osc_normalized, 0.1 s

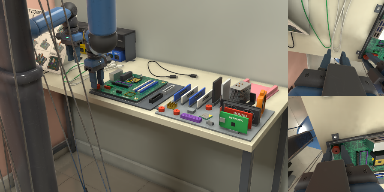R 314 56 859, 0 0 -100, 100 0 0, 32. L 350 225 935, 0 0 -100, 0 -100 0, 32. Base. Camera -798 -1001 1489, 74 53 -42, 58 -82 -3

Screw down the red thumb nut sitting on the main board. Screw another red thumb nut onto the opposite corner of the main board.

[-0.001, -0.005, 0.023, 0.000, 0.000, 0.000, 0.18, 0.000, 0.000, 0.000, 0.000, 0.000, 0.000, 0.30, 0.000, 0.000, 0.000]
